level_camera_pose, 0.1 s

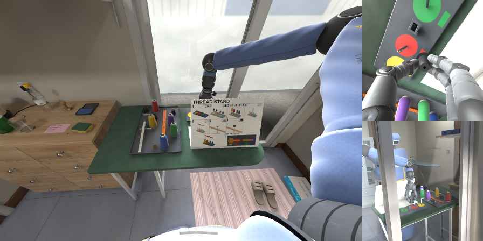R 159 557 674, 0 100 0, 47 0 -88, 18, tips 0 -19 176, 15 21 178, -15 21 178. Base. Camera 637, 0 68 73, 100 0 0
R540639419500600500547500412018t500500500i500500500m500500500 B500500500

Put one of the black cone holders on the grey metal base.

R540628423499600500544500410003t500518492i500486495m500484494
